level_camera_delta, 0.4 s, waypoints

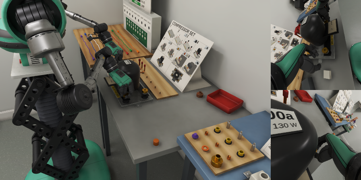R -53 626 921, 0 100 0, 84 0 -54, 13, tips 6 34 122, 23 65 126, 6 60 123, -10 42 57, -22 41 51. L -124 598 1176, 0 100 0, -77 0 63, 31, tips 15 -24 124, 23 -70 126, 6 -70 125, -10 -40 66, -21 -39 59. Base. Camera 1485, 0 55 84, 100 1 0

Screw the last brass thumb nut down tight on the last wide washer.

R501499504501485501505t499497500i502502500m499503500r501499500l500500501 L500500501500500500501t500500500i500500500m500500500r500500500l500500500 B500500500
